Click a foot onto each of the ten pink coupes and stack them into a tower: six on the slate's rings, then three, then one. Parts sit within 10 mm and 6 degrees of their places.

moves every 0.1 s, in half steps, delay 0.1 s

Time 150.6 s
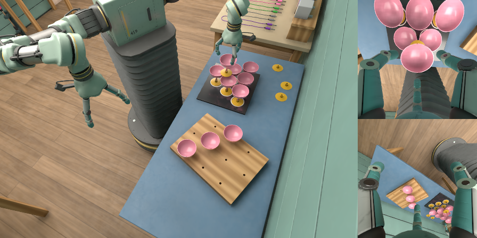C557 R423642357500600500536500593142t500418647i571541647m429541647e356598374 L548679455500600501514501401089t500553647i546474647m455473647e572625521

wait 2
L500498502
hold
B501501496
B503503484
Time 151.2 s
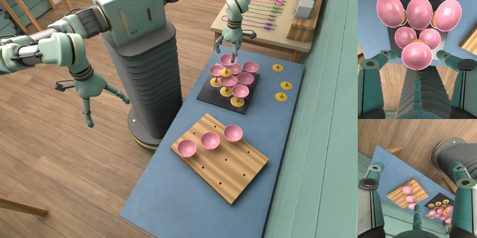C557 R423642357500600500536500593142t500418647i571541647m429541647e356598375 L548678455500600501514501401089t500553647i546474647m455473647e572625520

B506506467
B510509450
B513511437
B514513430
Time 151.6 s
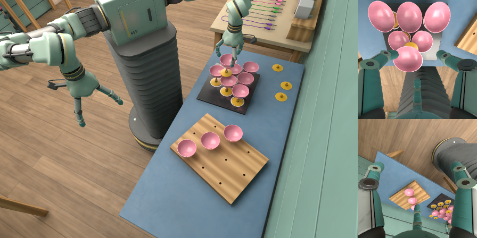C557 R415642357500600500543500590142t500418647i571541647m429541647e350598380 L548677445500600501506501400089t500553647i546474647m455473647e576625509

B514513428
B514512433
B512510442
B509508456
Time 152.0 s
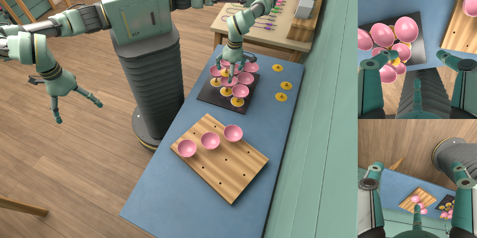C557 R394642361500600500561500579142t500418647i571541647m429541647e334598399 L543678418500600501484501401089t500553647i546474647m455473647e585625471

B505505472
hold
hold
hold
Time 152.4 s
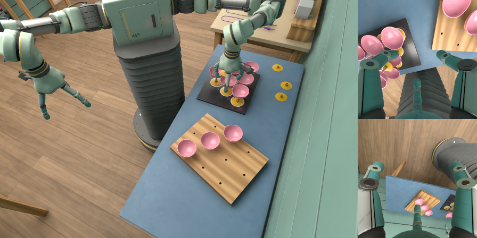C557 R388642363500600500567500574142t500418647i571541647m429541647e331598404 L540678410500600501477501403089t500553647i546474647m455473647e585625463

hold
hold
L485508481500504500500t500502500i502499500m498499500
L469518460500510500500
